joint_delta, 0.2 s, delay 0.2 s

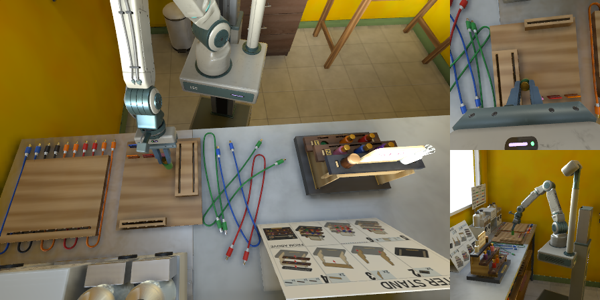R joints 39 25 36 119 -17 23 -10, 553 -45 121, 33 9 -94, 28 -96 0, 17. Torso joints 501. Base. Camera 740 193 740, -39 -8 -92, -21 98 1

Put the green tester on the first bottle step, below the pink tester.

R346432466554496486644483 B500500500
